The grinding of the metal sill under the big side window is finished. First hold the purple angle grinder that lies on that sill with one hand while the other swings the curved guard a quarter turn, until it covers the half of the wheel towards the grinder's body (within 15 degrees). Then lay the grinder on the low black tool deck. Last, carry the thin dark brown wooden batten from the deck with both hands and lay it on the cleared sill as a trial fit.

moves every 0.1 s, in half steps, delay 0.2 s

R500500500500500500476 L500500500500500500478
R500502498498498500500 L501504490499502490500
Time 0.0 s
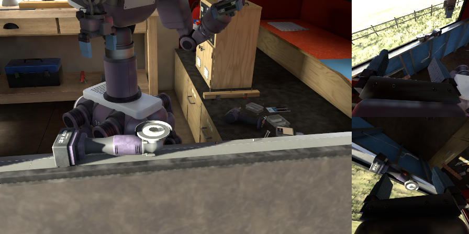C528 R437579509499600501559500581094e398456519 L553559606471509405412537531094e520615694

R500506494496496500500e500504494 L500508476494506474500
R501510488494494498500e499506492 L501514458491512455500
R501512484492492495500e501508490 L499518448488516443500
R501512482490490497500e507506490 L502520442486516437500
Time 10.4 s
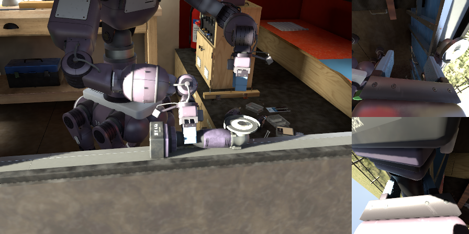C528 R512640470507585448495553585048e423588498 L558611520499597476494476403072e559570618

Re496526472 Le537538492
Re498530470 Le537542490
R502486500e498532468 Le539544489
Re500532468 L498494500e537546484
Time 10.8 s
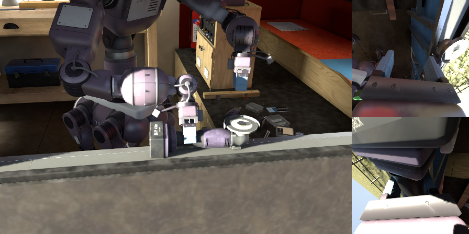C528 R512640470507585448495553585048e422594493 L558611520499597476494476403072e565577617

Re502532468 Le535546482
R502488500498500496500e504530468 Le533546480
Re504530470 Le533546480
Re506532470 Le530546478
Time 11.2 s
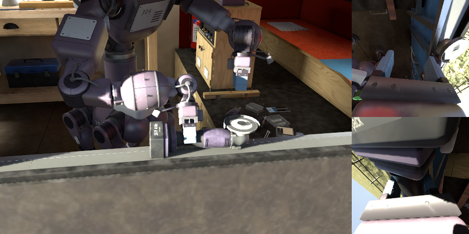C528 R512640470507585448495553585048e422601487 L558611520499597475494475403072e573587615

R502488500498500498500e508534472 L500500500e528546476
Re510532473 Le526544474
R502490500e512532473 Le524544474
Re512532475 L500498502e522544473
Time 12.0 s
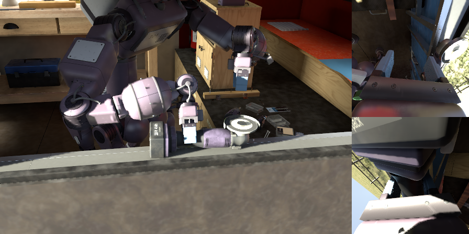C528 R512640470508585448495553585048e425615476 L558612520499597475494475403072e584606605

Re507514490 Le505518486
hold
R500496502e504506496 L498502502e502510494
hold
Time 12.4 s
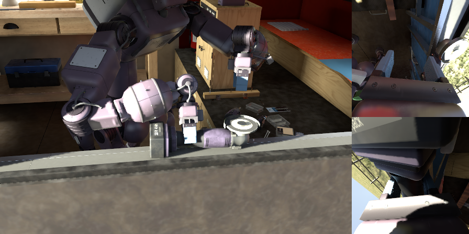C528 R512640470508585448495553585048e426619474 L558611520499597475494475403072e586610602

L500504502502500500500
hold
hold
hold
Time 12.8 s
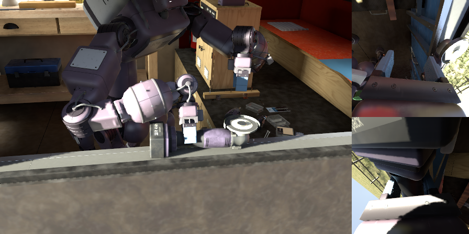C528 R512640470508585448495553585048e426619473 L558612520499597476494476403072e586611601

L504504470e505474488
L508506438e508444472
L512506409e495432454
L515508397e474446438
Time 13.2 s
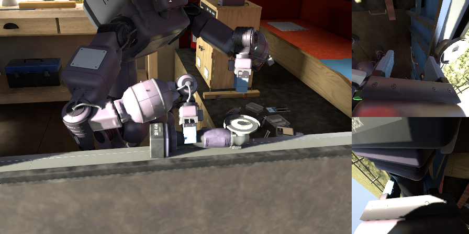C528 R512640470508585448495553585048e426620473 L559612516499597476494476403072e587610600

L515508387
R500496502500500498500 L515508387
L514506405498500500500
L511504429
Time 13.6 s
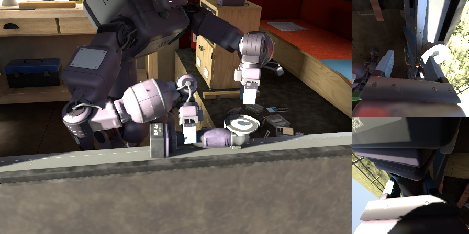C528 R512640470508585448495553585048e426620473 L562614495498597477494477403072e582598588

L507502460
hold
hold
hold
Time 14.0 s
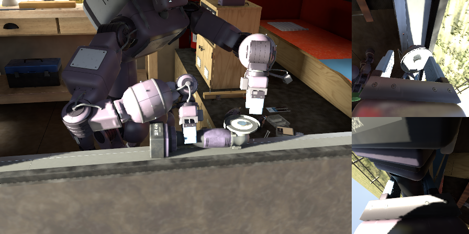C528 R512640470508585448495553585048e426619473 L563614483498597477494476403072e573592578

L503514488
L504528476498500500500
L504534474
L503526484
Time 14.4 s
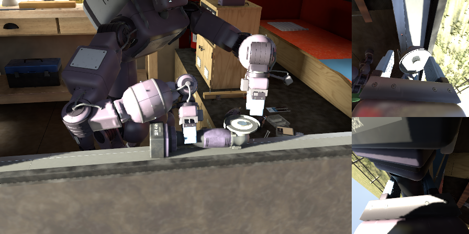C528 R512640470508585448495553585048e426620473 L564616481498597476494476403072e572592577

L501524490
L499522492
L500516496
hold
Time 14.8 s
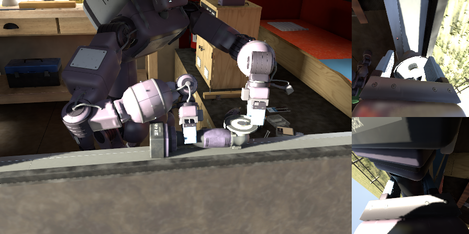C528 R512640470508585448495553585048e426620473 L564621478498597475494475403072e569593575

hold
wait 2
L500500500500498500460
L500502500500498500460
L498502500500500500460
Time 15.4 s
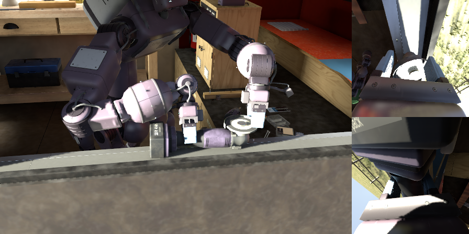C528 R512640470508585448495553585048e426620473 L564623477498597475494475403072e568594574

hold
L500500500500500500460
L496502500500500500460
L494502498500498502490
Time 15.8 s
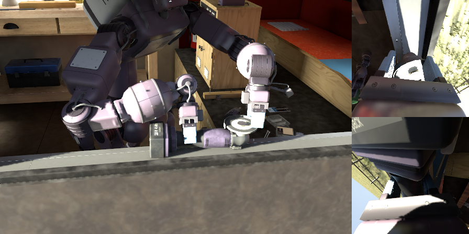C528 R512640470508585448495552585048e426620473 L565624477499597475495475403065e568594575

L494504496500494502490
L494504496500492502490
L494504496498490502490
L494504496498490502490
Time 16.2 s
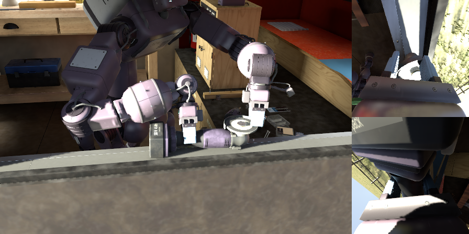C528 R512640469508585448496553585048e426620473 L565623478499597476490476403049e568593574

hold
hold
L492504499498482504500
L490504503498472506500
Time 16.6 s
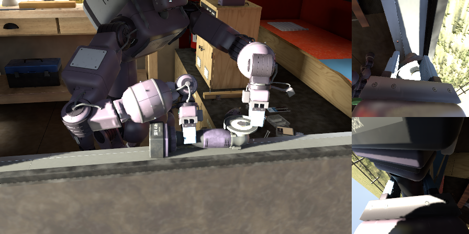C528 R512640469508585448496553585048e426620473 L565623478499597476489476403049e568593574

L486504507497462508500
L483504509497456510500
L481504509499454514500
L480504507499452516500
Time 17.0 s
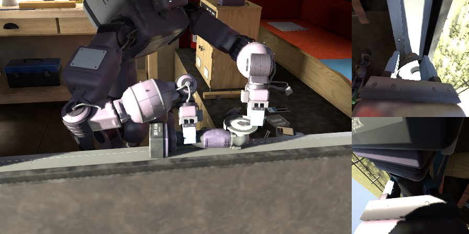C528 R512640469508585448496553585048e426620473 L565623479501597476500476403049e569595575

L478504507499452516500
L476502506499450516500
L474502504499450516500
L474502502499452516500
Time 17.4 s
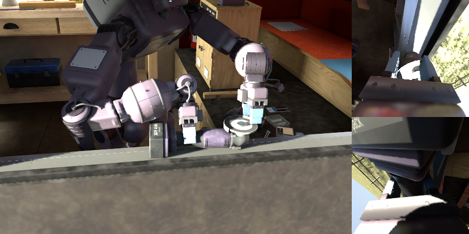C528 R512640469508585448496552585048e426620473 L563623482501597476526476406048e570598577

L474502500499452516500e494512500
L472502500497452516500e492512499
L472502498497452516490
L472502496497452518500
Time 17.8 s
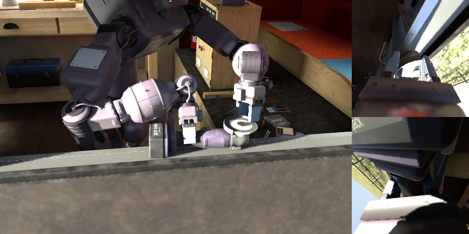C528 R512640469507585448496552585048e426620473 L559623484502597477551479417047e570600578

L472500496497454518500
L472500496497454516500
L472502494497452514500
L474502492495452512500
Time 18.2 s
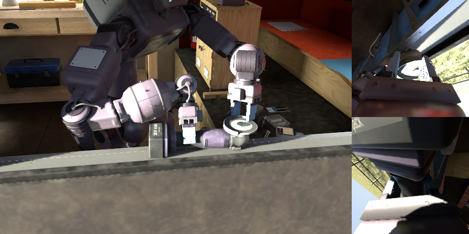C528 R511640469507585448497552585048e426619473 L556623485501597477573483434046e569603578

L475502490493454510490
L475502488493454508500
L477502488494452506500
L477502488494454504500
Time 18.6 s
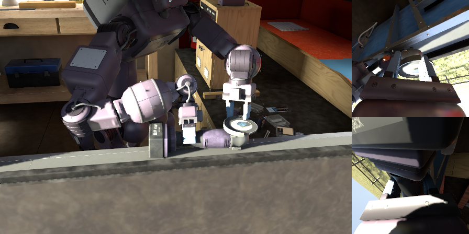C528 R511640469507585448497552585048e426619473 L552622485503597476589487457044e566605577

L479502487494454504500
L479502485496456502500
L477502484496458502490
L477504482494464502490
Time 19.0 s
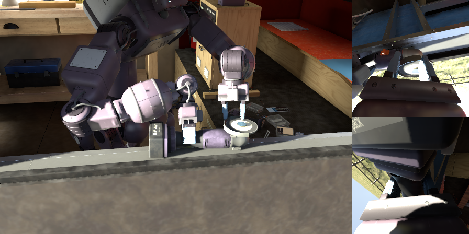C528 R511640469507585448497552585048e426619473 L549622484508597476597487482045e563607576

L481504485494472502490
L483504485494480504490
L483504485494484504490
L483504485494486504490
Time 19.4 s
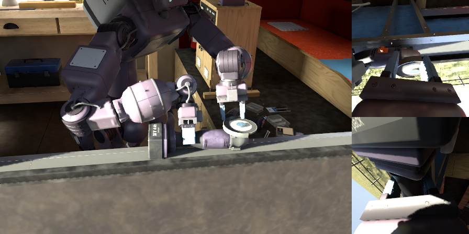C528 R511640468506585448496552585048e425619473 L548622484512597478599487497051e561607574

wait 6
L483504485494486504521
hold
hold
hold
hold
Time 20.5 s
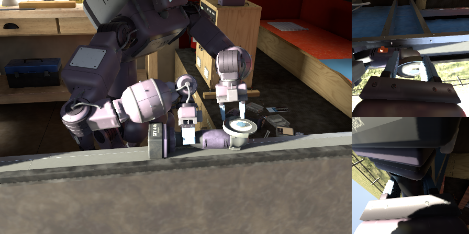C528 R511640469507585448496552585048e425619473 L547622483512597477599487498059e561607574

L498500498496494502500
R504494504 L498486506
L497460522
L505444546500510502500
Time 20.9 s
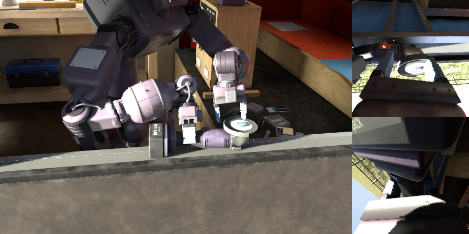C528 R511640469507585448497553585048e426619473 L546623482513596476599487503072e559607573

L519452575500524500500e571500547
R504492504494498500500 L534476598500534500500e603494575
R504486506484498499500 L541488611500538500500e618478594
R501478508474500498500 L541490613502538500500e616462602
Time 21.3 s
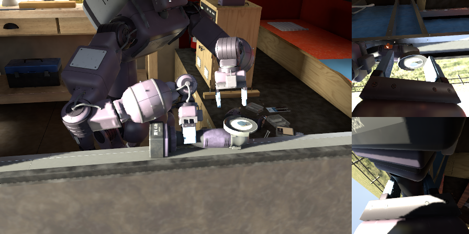C528 R512640469508585448496553585048e426619473 L548613493510596474599487493071e566607578

R499470510466500496500 L543490615502538502500e601466605
R499462512462500496500 L543490615502538502500e579484605
R501456512462500494500 L541490615502540502500e561500606
R503458512466500494500e519472485 L532492596502534502500
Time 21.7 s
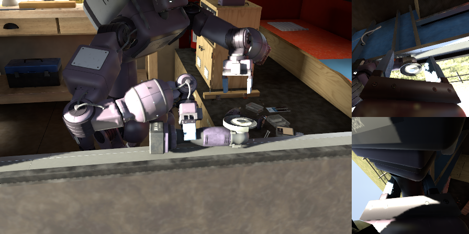C528 R512638471508574433495567574048e427619472 L556611515504596472594487468071e588601597

R501462508474500496500e520440471 L522496564502522500500
R504462506478498497500e527406460 L513498539500514500500
R502458502480500497500e533382458 L510498531500510500500
R500462502482500495500e534382466 L508498525
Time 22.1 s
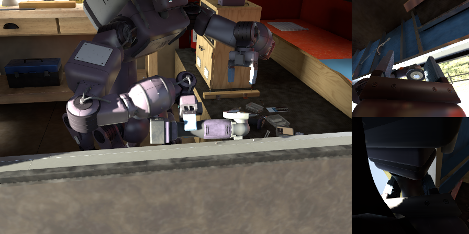C528 R512632472509559420496581559048e431612469 L562610531498596473586487451071e598601615

R496468500486502495500e530396476 L503498512502504500500
R496474502488500495500e529410484
R500472502488500497500e531422490 L500500502500500500500
R500474502e518450495
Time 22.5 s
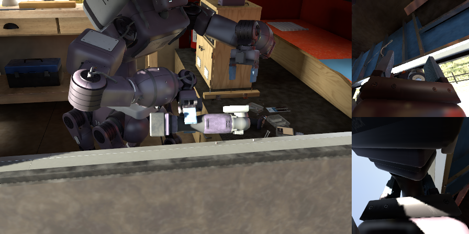C528 R512627472510548413497588548048e438591462 L563610535497596473583488446071e600602619

Re506476498
hold
R502490504
hold
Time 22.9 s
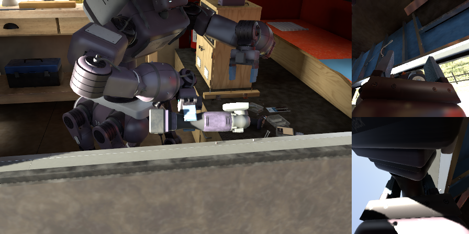C528 R512624471509545411496590544048e442580461 L563610535497596473583488446071e600602619

hold
hold
R500488506e502494500
Re504492500
hold
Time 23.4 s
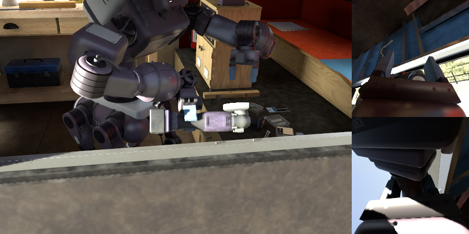C528 R512624471510544411496590544048e442580461 L563610535497596473583488446071e600602619

hold
hold
R512492525498494496500e530480500 L509502523500504498500
R527492546498488496500e562464500 L517508541502508496500e517486545
R542492569500482496500e592454504 L530514562504510494500e527472570
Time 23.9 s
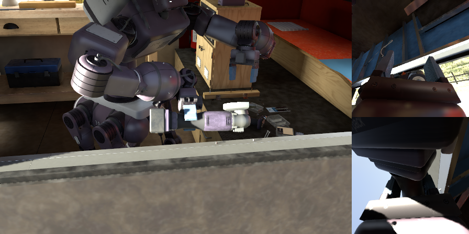C528 R512624472510544411496590544048e442579461 L563610535497596473583488446071e600602619

R545494577500480496500e604452509 L535518574505514492500e527474582
R549498583500478496500e615456518 L541522585505516490500e522486594
R556500592500474496500e624464530 L548526597507518490500
R560504598500472496500e626476536 L549524601507518488500
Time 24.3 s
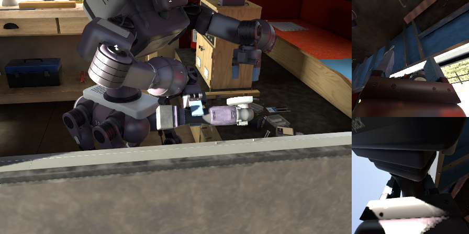C528 R519625482519544412492590543048e458572461 L569612546499597475579485440071e604598631

R560510600500470496500e619492544 L551526606507520488500
R560514600500472496500e611508549 L551528606507520488500
R558520598500472496500e599522551 L551526606507520488500
R556526598500470496500e591530554 L551526606507520486500
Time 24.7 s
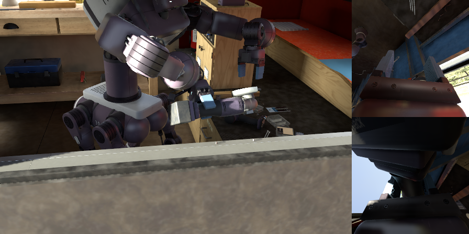C528 R531628501535544417484590541048e484567468 L579618565504598479569482430071e607595654

R556532594502470496500e581534555 L551526606509520487500e474462619
R554536594502470496500e572536557 L551526606509518489500
R554538592502472496500e566538558 L551526606507518488500
R550544591502470496500e560538560 L551526606507520488500
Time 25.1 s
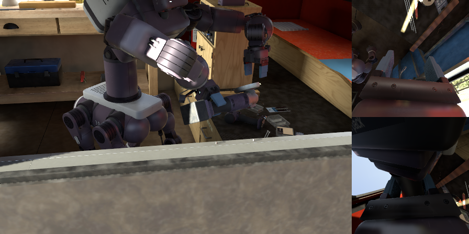C528 R542635520552544426476590536048e503573480 L589624587510598483557480420071e603588679

R550548588502472496500e554540562 L551526604507520486500
R548552585502472496500e548540561 L551526604507518486500
R547556583502472498500e542542561 L551526606507518488500
R545560581502472498500e536544559 L553524606507520488500
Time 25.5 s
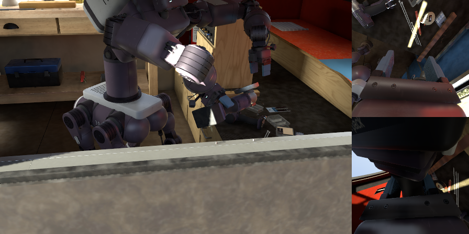C528 R553645538566544438469590531048e516581492 L600630608517598487544481412071e594572700

R543564579504472496500e530546558 L551524604507520488500
R541564579504472496500e526544558 L551524602507518488500
R541566577502472496500e522546560 L550524599507518488500
R541566577502472498500e520546559 L544522589505516488500
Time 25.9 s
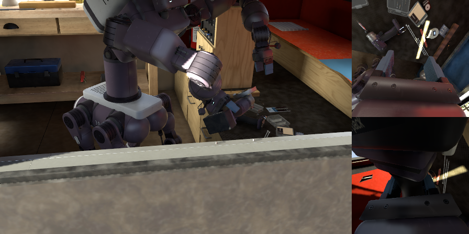C528 R563659554576544452463590524048e524590505 L611636629523597489529482406071e584550709

R541568575504474498500e514546559 L532516566505512490500
R539566575504474498500e510546559 L517508539502508494500
R539562575504474498500e506546559 L507502518
R532556568504476498500e505542552
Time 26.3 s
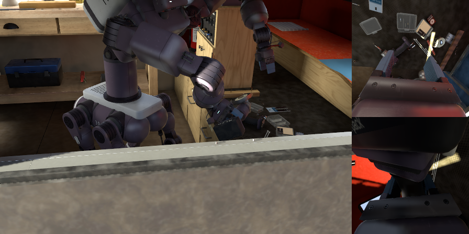C528 R572675570584544468459590516048e529599518 L620640646529595490517484403071e578539710

R523540550504482498500e501532538
R514522531504488498500e499520522
Re497508508
R500494504
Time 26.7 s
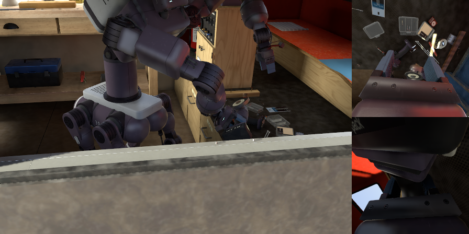C528 R579688583588544482457590509048e530608529 L621641649530595490515484402071e577538710

hold
hold
hold
hold
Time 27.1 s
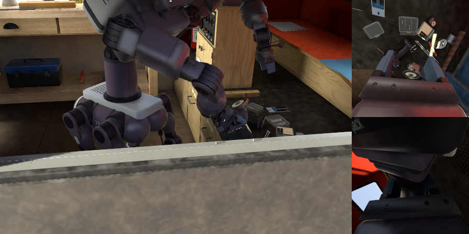C528 R580690585588544484457590508048e530609531 L621641648530595490516485402071e577539710

R498490500506500498500 L498496500
hold
R498490500 L498496498
hold
hold
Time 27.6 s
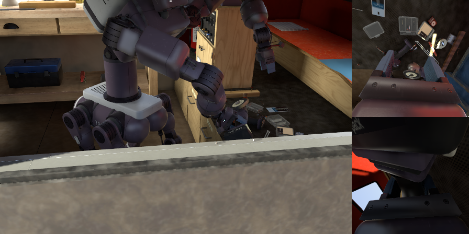C528 R580690585588544485457590509048e529609530 L621641648530595490516484402071e577538710

hold
R500516500506500506500
R502544500509500517500e495520508
R502564500510500525500e495526512
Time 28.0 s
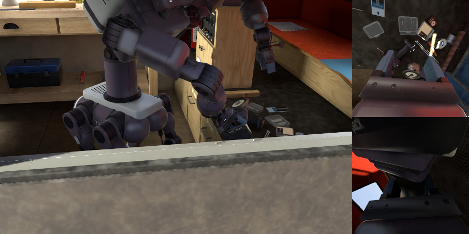C528 R580690585588544485456590509048e529609530 L621641648530595490516484402071e577539710

R504562500510500529500e495522512
R504548498512500533500e498512504
R504536500514500535500e502500502
R504524500514498535500
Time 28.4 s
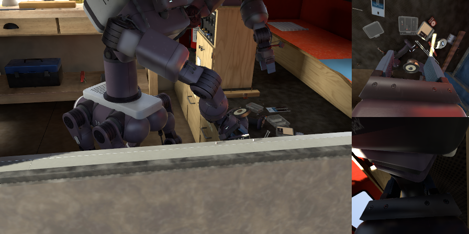C528 R582705584578561486440579513048e528613532 L621641648530595490516484402071e577538710

R504516500512498535500
R506508498512500529500
R504504502511500523500
R500498502505500512500
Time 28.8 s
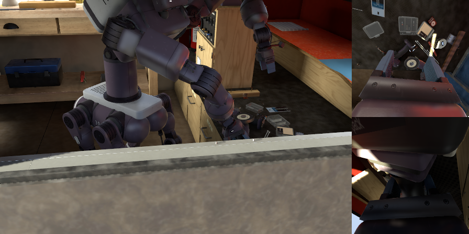C528 R583711584562578491424563516048e529612534 L621641648530595490516484402071e577538710

hold
hold
hold
R500504502498500502520
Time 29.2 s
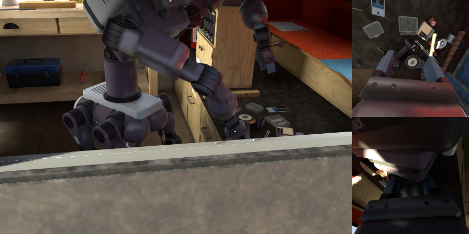C528 R584713584553584494417553519048e529611534 L621641648530595490516485402071e577539710

hold
hold
hold
hold
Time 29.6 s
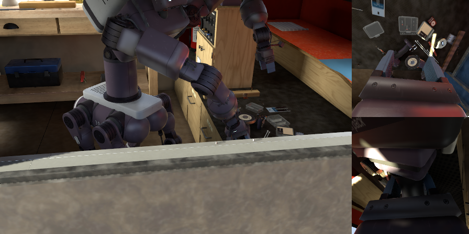C528 R584713584553584493417553518048e529611535 L621640648530595490516484402071e577539710

hold
hold
hold
R490498499 L501502490
R482484499 L500512474502500500500
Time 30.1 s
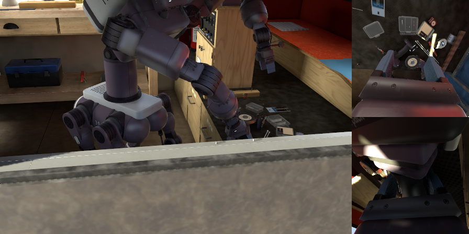C528 R585713584553585493417553518067e530611535 L621641648530595490516485402071e577539710

R476464500502502500500 L497526448
R472446500502504500500e510458471 L495538426502500502500
R470438504506510500500e510454469 L494546409504500502500
R476432502512520503500e504456462 L494548403
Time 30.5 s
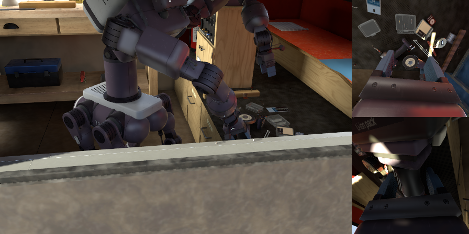C528 R581708585553585493417553519068e530609532 L620644641530595491516486402071e581545710

R478432501518526503500e499464458 L492550401504500500500
R482436493520530503500e493468455 L494548401
R481450481520530503500 L492550401504502500500
R482466467518530503500 L492550401504502500500e529610424
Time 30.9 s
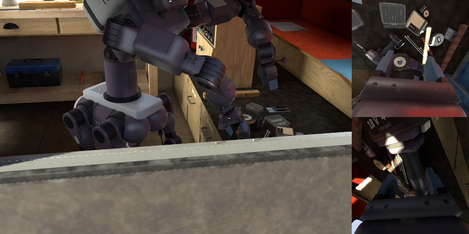C528 R576694585551586494420549535068e531600525 L619654622529596493516488402071e591572705

R481484453518528503500 L492550401e524600415
R482500441520528501500 L494548401502500500500e518588411
R483512431520528501500 L494550403504500502500
R483516429518528503500 L492548401
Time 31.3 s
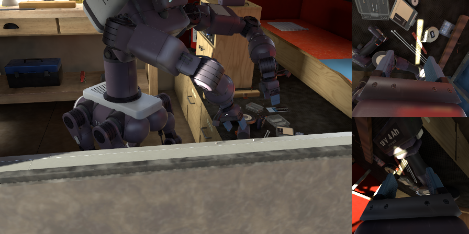C528 R572688578547588495429541557068e527597514 L618664602528596495516491402071e597596690

R485514429518528503500 L492550403504500500500
R483516429518528503500e452510441 L492550401
R483516427520528501500e452506443 L494550401504502502500
R483516429520528501500 L494548403
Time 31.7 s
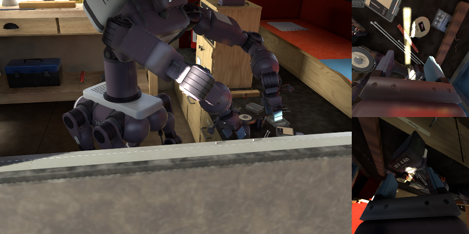C528 R569691565545589497440533573068e518601501 L617673584527596498516493402071e599612671

R483514427518528503500 L494548403502500500500
R481516429518528503500 L492548401502500500500
R485514429518528503500 L494550401504500500500
R483516429518528503500e448502461 L494550403
